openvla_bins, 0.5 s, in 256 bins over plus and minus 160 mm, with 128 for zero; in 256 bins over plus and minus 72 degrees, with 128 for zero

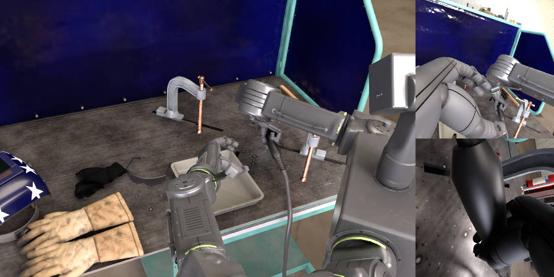R 214 29 1505, -5 96 28, 96 -3 29, 0, tips 12 33 102, 19 44 104, 6 46 104, -8 37 46, -18 35 43. L 62 39 898, 72 9 69, 40 76 -51, 45, tips 13 -10 105, 20 -68 106, 5 -68 105, -8 -33 56, -18 -33 50. Camera 1913, 5 -79 -62

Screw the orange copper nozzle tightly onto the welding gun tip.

156 130 153 129 139 140 0 129 129 127 128 128 128 128 128 128 128 128 128 128 128 128 129 128 128 128 128 128 145 128 128 128 128 128 128 128 128 128 128 128 128 128 128 128
